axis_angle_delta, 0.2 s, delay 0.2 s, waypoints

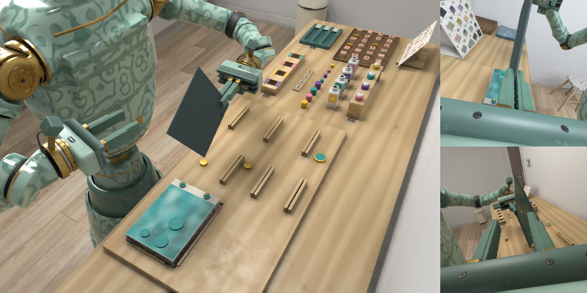R 373 -214 372, 25 97 -1, 97 -25 -1, 40. L 430 44 276, 0 -99 -17, -100 0 1, 2. Base. Camera 820 -576 813, -39 61 -69, 86 52 -3

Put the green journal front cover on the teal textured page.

right position: 0.0 0.0 0.0; rotation: -0.61 0.59 -0.54 0.1
left position: -3.5 -1.5 1.5; rotation: -1.00 -0.01 0.00 8.9; gripper: 0.1
base: 0.0 0.0 0.0
